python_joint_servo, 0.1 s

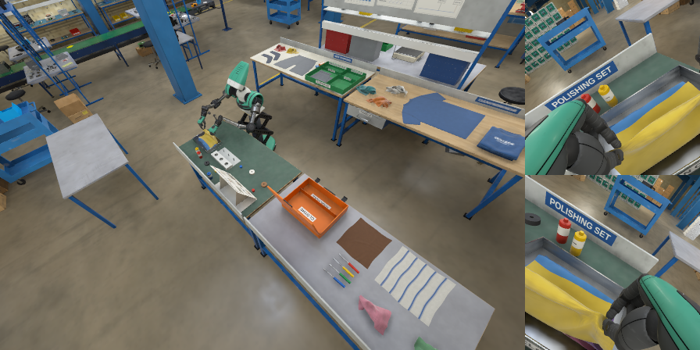R joints 59 32 -38 102 36 -80 42, 614 -108 121, 9 18 -98, 99 5 10, 0, tips 16 42 122, 16 57 124, 7 45 62, -10 43 56, -22 41 51. L joints 60 27 -39 101 34 -83 41, 612 82 132, 8 -17 -98, -99 8 -10, 0, tips 14 -35 124, 17 -49 124, 6 -45 62, -10 -43 56, -22 -42 51. Torso joints 198. Base. Camera 1314 1932 1656, -35 -52 -78, -74 67 -12
right.servo_j([1.022, 0.551, -0.669, 1.784, 0.629, -1.393, 0.732])
right.gripper.move(0.000)
right.move_thumb(0.016, 0.042, 0.122)
right.move_index(0.016, 0.057, 0.124)
right.move_middle(0.007, 0.045, 0.062)
right.move_ring(-0.010, 0.043, 0.056)
right.move_little(-0.022, 0.041, 0.051)
left.servo_j([1.051, 0.476, -0.678, 1.771, 0.595, -1.441, 0.720])
left.gripper.move(0.000)
left.move_thumb(0.014, -0.035, 0.124)
left.move_index(0.017, -0.049, 0.124)
left.move_middle(0.006, -0.045, 0.062)
left.move_ring(-0.010, -0.043, 0.056)
left.move_little(-0.022, -0.042, 0.051)
torso.move(0.198)
base.move(0.000, 0.000, 0.000)

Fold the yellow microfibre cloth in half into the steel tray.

right.servo_j([1.022, 0.537, -0.678, 1.738, 0.629, -1.371, 0.716])
right.move_thumb(0.017, 0.055, 0.117)
right.move_index(0.019, 0.043, 0.118)
right.move_middle(0.007, 0.045, 0.063)
right.move_little(-0.021, 0.041, 0.051)
left.servo_j([1.041, 0.466, -0.681, 1.730, 0.599, -1.412, 0.707])
left.move_thumb(0.017, -0.055, 0.117)
left.move_index(0.020, -0.033, 0.116)
left.move_middle(0.006, -0.045, 0.063)
left.move_ring(-0.010, -0.042, 0.056)
left.move_little(-0.021, -0.042, 0.051)
